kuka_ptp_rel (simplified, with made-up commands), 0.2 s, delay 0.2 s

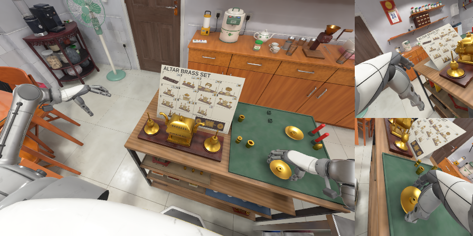R joints 51 88 -101 121 23 -7 43, 467 -344 34, 1 1 -100, 64 76 2, 80, tips 11 2 134, 25 97 136, 7 99 135, -11 94 131. L joints -13 48 34 114 93 -69 -20, 466 523 178, 25 -38 -89, -88 30 -38, 104, tips 9 10 133, 25 -112 135, 6 -113 135, -11 -113 131. Torso joints 801. Base. Camera 126 23 654, 60 19 -77, 30 -95 0

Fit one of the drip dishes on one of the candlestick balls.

R: PTP_REL {A1 2.49, A2 0.77, A3 -1.93, A4 0.95, A5 1.37, A6 -0.04, A7 -0.70}
R: GRIP(65.4)
